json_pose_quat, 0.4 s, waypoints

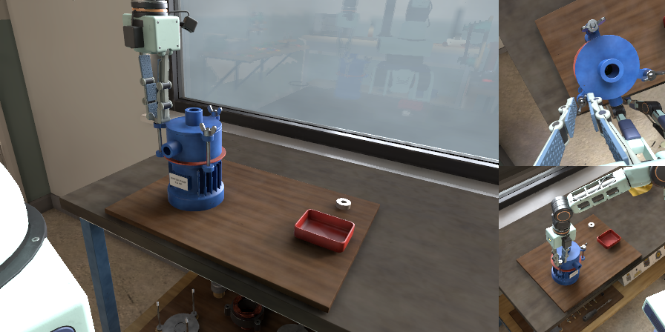R 414 359 213, 0 1 -100, 14 -99 0, 23. Base. Camera 58 -273 423, 64 64 -42, 72 -69 4
{"arm": {"position": [0.414, 0.359, 0.213], "rotation": [0.002, -0.998, -0.069, -0.002], "gripper": 0.023}, "base": [0.000, 0.000, 0.000]}

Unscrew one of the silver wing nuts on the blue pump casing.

{"arm": {"position": [0.414, 0.359, 0.212], "rotation": [0.002, -0.921, -0.389, -0.004], "gripper": 0.022}}
